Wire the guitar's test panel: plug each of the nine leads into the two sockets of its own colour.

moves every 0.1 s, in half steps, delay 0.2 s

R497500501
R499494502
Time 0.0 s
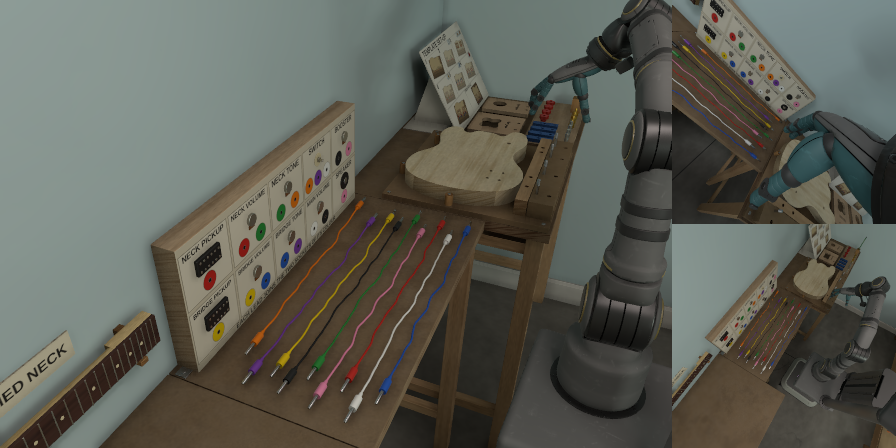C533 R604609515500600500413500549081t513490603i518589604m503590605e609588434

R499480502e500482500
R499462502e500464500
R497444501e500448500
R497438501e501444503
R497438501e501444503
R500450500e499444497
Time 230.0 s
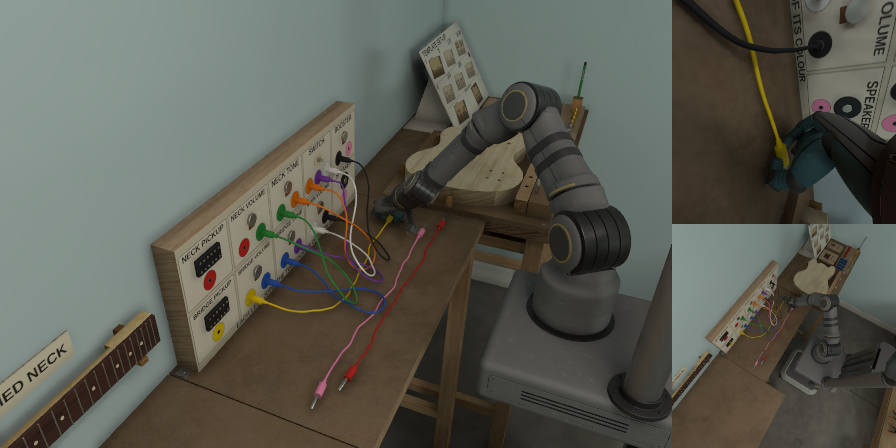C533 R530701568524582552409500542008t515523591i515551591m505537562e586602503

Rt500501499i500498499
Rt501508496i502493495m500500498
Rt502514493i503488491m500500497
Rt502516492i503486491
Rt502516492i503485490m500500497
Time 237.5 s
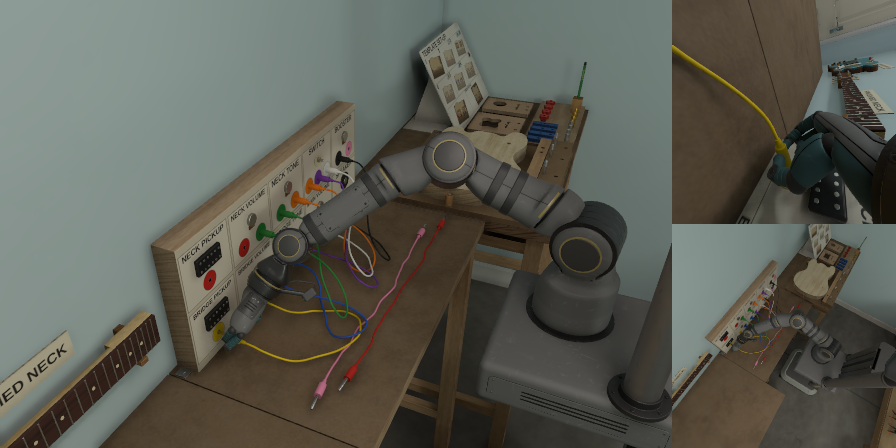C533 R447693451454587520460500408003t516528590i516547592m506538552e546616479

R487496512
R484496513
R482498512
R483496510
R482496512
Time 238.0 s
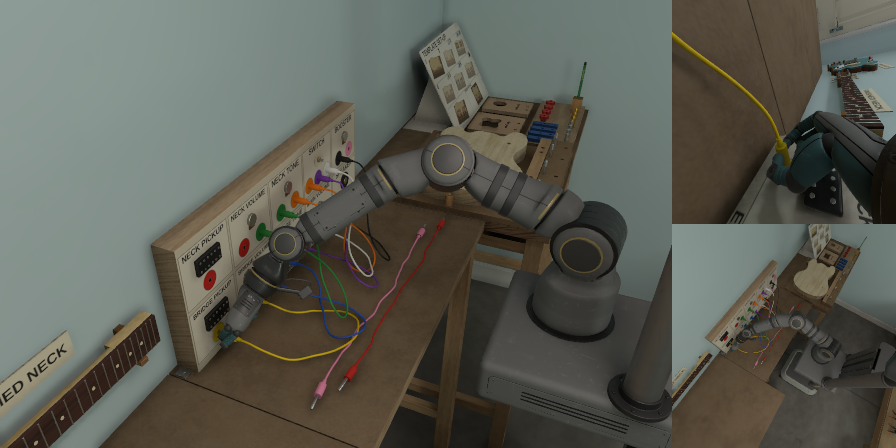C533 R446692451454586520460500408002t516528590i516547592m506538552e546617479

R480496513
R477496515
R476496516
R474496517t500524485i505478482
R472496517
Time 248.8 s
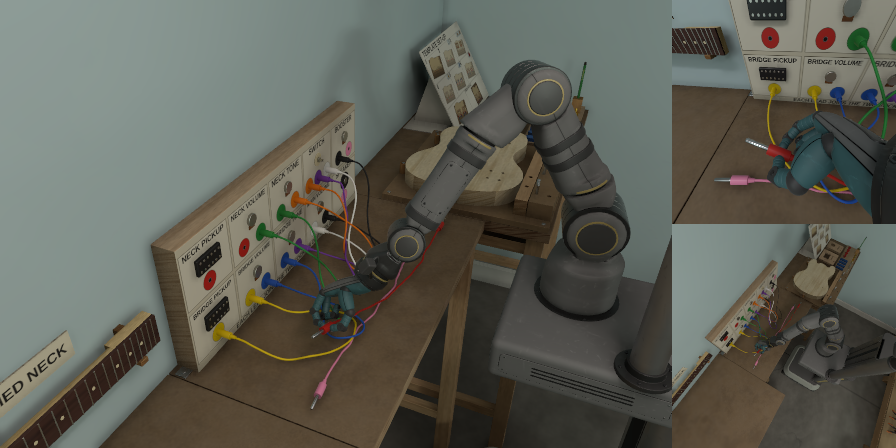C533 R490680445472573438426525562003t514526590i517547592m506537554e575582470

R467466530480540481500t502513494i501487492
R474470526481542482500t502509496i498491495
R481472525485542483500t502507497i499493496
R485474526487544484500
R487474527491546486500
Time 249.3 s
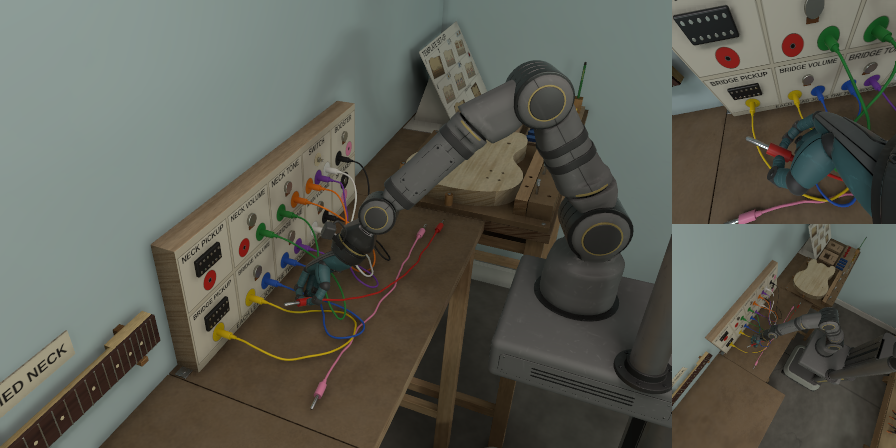C533 R482672452463567436452546575004t515526590i518547592m506538552e575582464

R488476530491546486500
R489476532493546486500
R489476534494548487500
R489478534496548488500
R489478534496548488500
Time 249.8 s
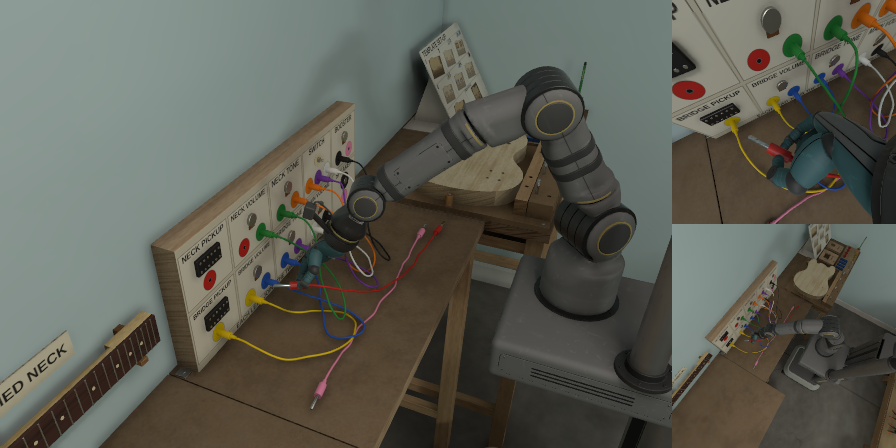C533 R479667458451567445483554582004t515526590i515547592m506538552e576582456

R487480533496548488500
R484482535496548490500
R483484532496548490500
R480486529495546491500
R480488524497542492500
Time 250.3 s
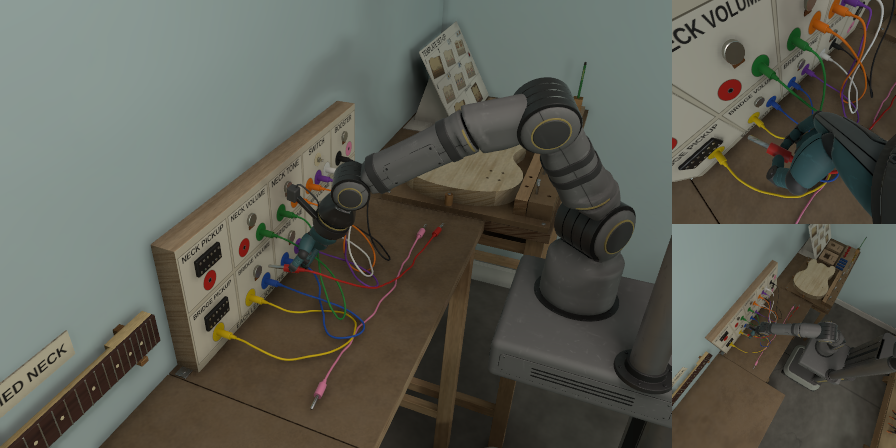C533 R476664465441570460512557581004t515526590i515547592m506538552e574584451

R479492520499534493500
R478496517498526495500
R473496519499518497500
R463498524
R463498522
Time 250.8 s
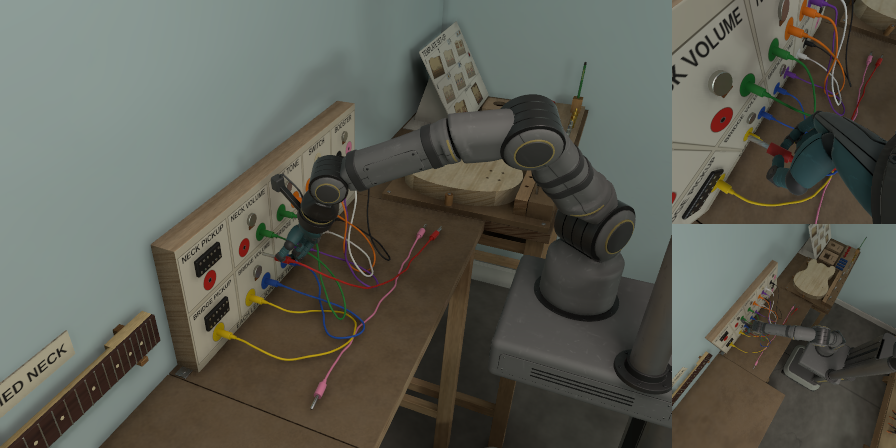C533 R471662470436573475536557574004t515526590i515547592m506538552e567590448

R474500516
hold
hold
hold
hold
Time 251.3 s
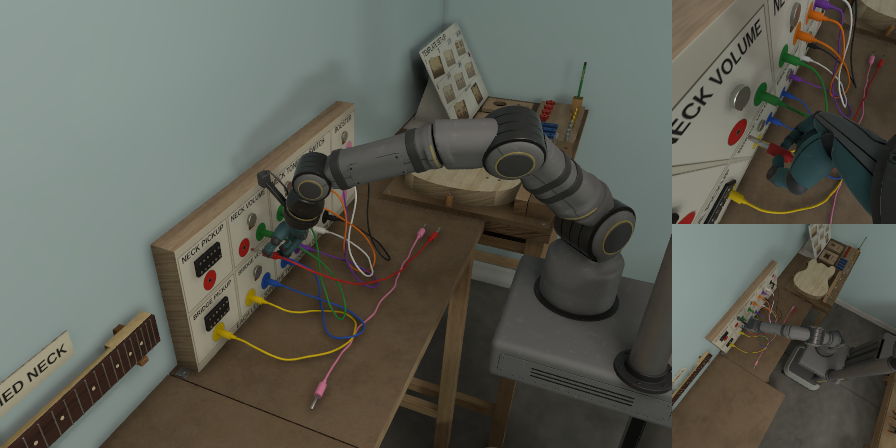C533 R466662472436573476537557573004t515526590i515547592m506538552e563594449

R496500505
R491500507
R486500509
R486500509
R486498507
R488498508
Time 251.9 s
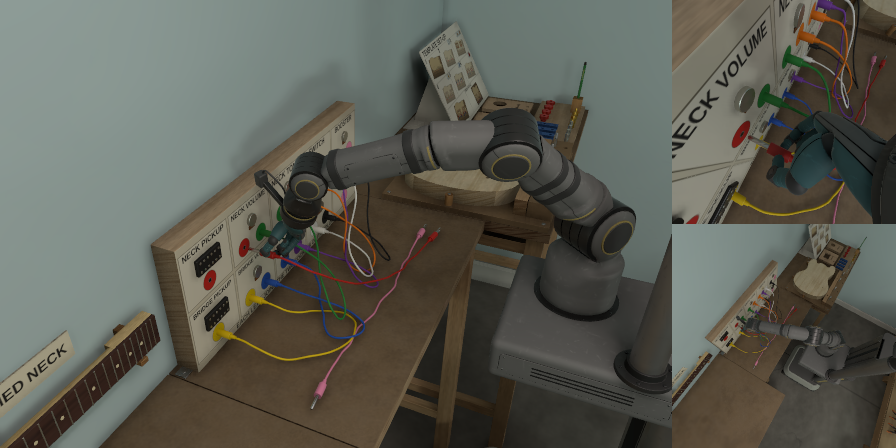C533 R464662473436573476537557573004t515526590i515547592m506538552e561595449

R488498508
R491498507
R493500506
hold
hold
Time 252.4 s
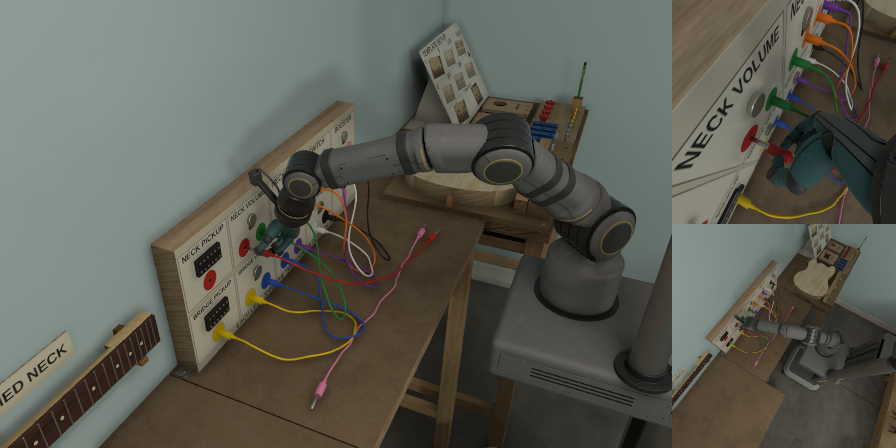C533 R462662474436573476537557573004t515526590i515547592m506538552e559597450

hold
Rt500509496i502491495
R497498503t500511495i502489494
R493498506t501511495
R491498507498500499500t501512495i501488493
R489498506t502514493i502485490
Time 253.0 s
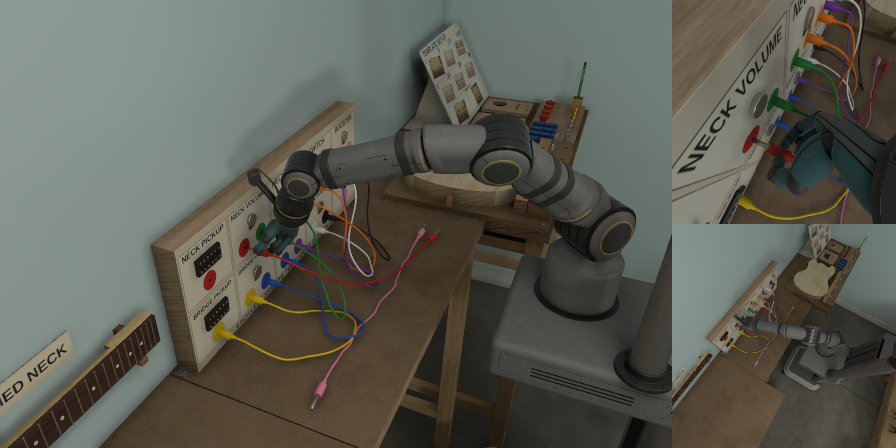C533 R461662475436573476537557573004t515526590i517547592m506538552e559598451

R487500506t502517491i502483488
R486500507t503519490i503481486
R484500509500498500500t503521488i504480485
R483500510t504523486i506478483
R484500509t504524485i506478482
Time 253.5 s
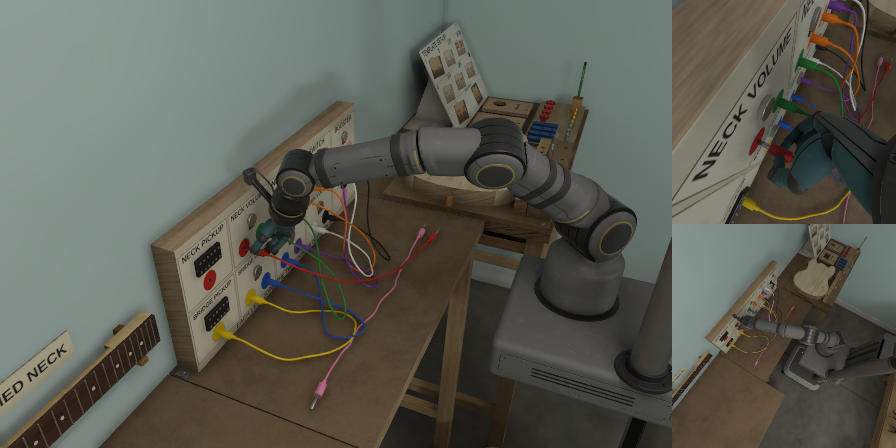C533 R459662476436573475538558573003t514527590i516547592m506538552e557600452

R486500509
R483500510
R480500512
R478500513
R478502511
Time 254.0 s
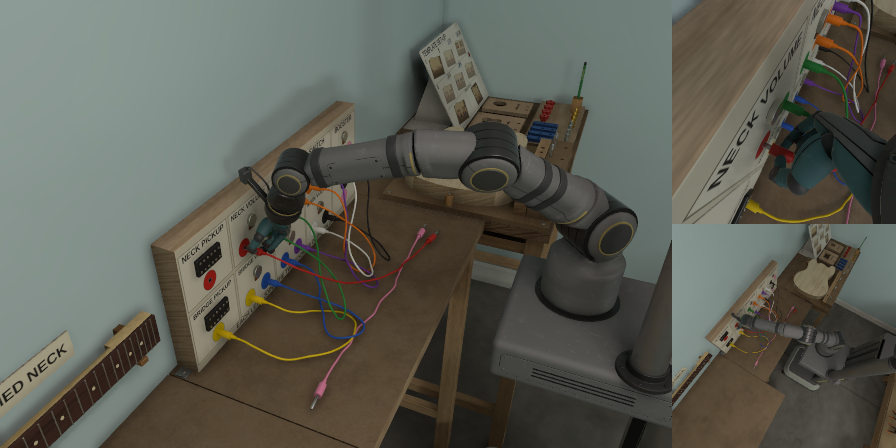C533 R457662477436573475537558573002t513528590i515547592m506538552e555602453

R481500510
R483500510
R484500509
hold
hold
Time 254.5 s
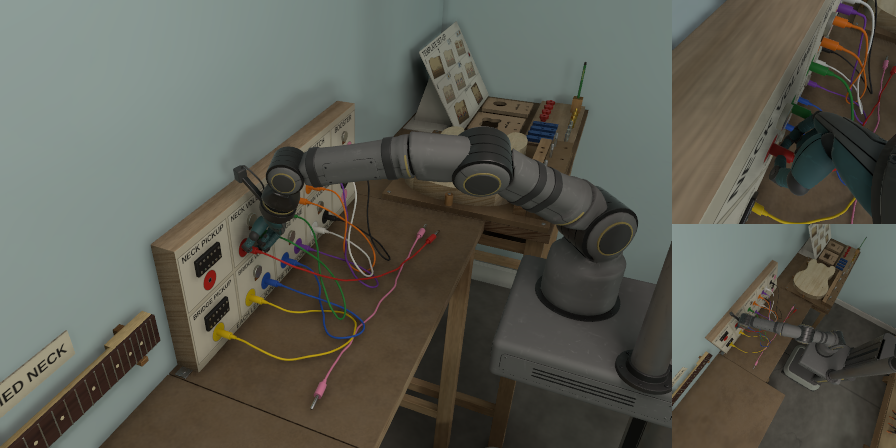C533 R455662477436573475538558573002t513528590i515547592m506538552e553604454

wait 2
R494500504t503513494i503487492
R499500502t501500500i500499500
R502500501t500499500i500501500
R501500503t500498500i500501500
R505496504t500498500i500501500
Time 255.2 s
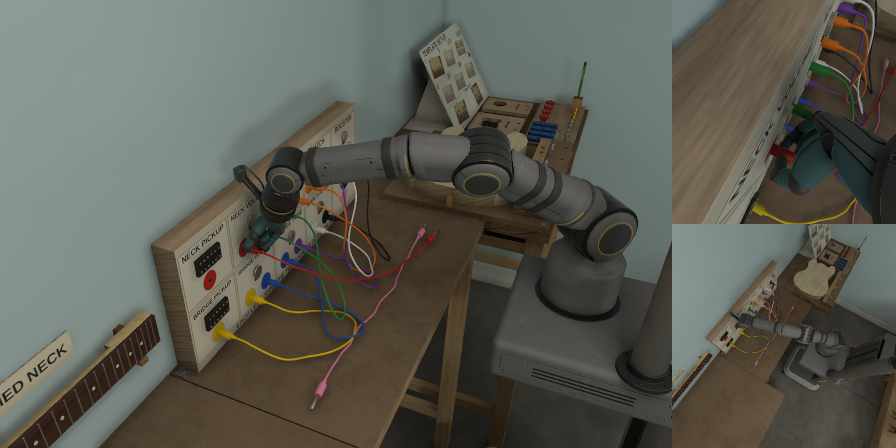C533 R455662478436573475537558573004t512527590i515548592m506538552e554603454

R510488508t500497500i500502500
R519478512t501491501i499510499m500499504
R526470515t501491500i499511498m500500505
R530468516501498498500t501496500i498511499m500500506
R532466521503494497500t501501500i499509500m500500505
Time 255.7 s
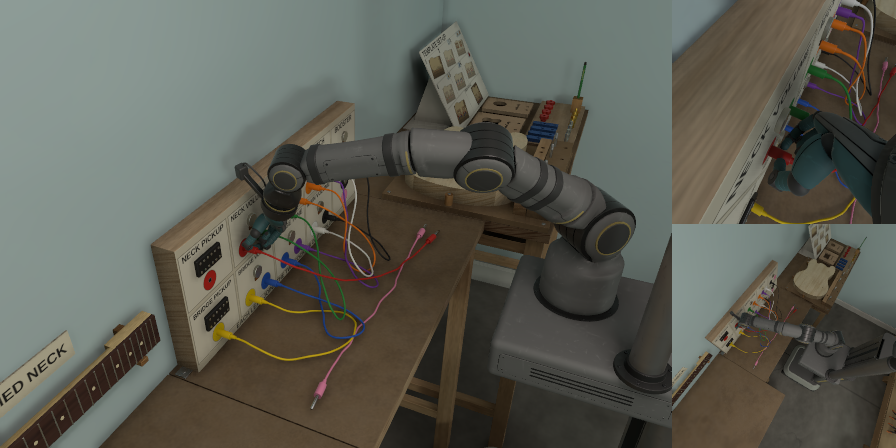C533 R457660478436573475537558573012t512521590i515553592m506537554e556600454

R531470519506484491500i499507500m500500504
R526470515509476488500i500502500m500499504
R529464518513468484500i500498500
R536454529516462483500i500496501
R548440543518458481500
